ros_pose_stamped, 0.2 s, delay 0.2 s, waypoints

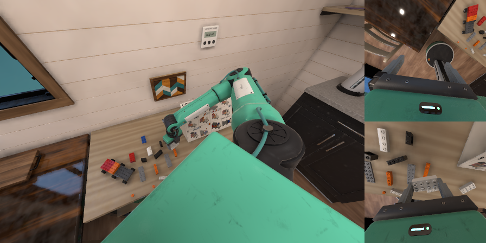R 423 -305 125, 1 -1 -100, -4 -100 1, 63. L 390 373 501, 0 0 -100, 0 -100 0, 110. Base. Head -46 49. Camera 108 -57 797, 46 -47 -75, -72 -70 0
right_pose: {position: {x: 0.4227, y: -0.3051, z: 0.1252}, orientation: {x: 1.000, y: -0.022, z: 0.005, w: 0.003}}
right_gripper: {position: 0.0626}
left_pose: {position: {x: 0.3903, y: 0.3725, z: 0.5009}, orientation: {x: -1.000, y: -0.001, z: 0.000, w: 0.000}}
left_gripper: {position: 0.1100}
base: {forward: 0.0000, left: 0.0000, turn_left: 0.000}
head: {pan: -0.800, tilt: 0.848}

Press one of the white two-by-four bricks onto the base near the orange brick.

right_pose: {position: {x: 0.4638, y: -0.1957, z: 0.1182}, orientation: {x: 1.000, y: 0.016, z: 0.004, w: 0.002}}
right_gripper: {position: 0.0494}
left_pose: {position: {x: 0.3912, y: 0.3736, z: 0.5002}, orientation: {x: -1.000, y: -0.001, z: 0.000, w: 0.000}}
